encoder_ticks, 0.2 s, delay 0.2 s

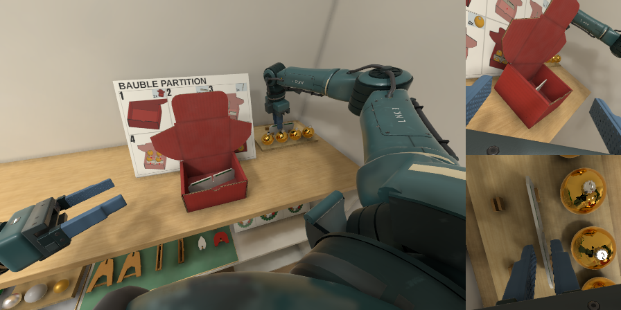R joints 112 59 -119 65 -90 91 110, 499 -545 880, -8 -25 -97, -96 29 0, 18. L joints 14 27 -9 131 -90 61 -12, 381 47 964, 24 -97 -7, -90 -25 35, 110. Torso joints 268. Base. Camera 101 -47 1207, 65 -42 -63, -55 -84 0
3319,2722,695,2787,1023,3081,3294,18,2212,2352,1941,3540,1025,2742,1913,110,268,0,0,2048

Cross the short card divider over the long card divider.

3309,2723,694,2789,1022,3071,3298,18,2212,2352,1941,3540,1025,2742,1913,110,268,0,0,2048
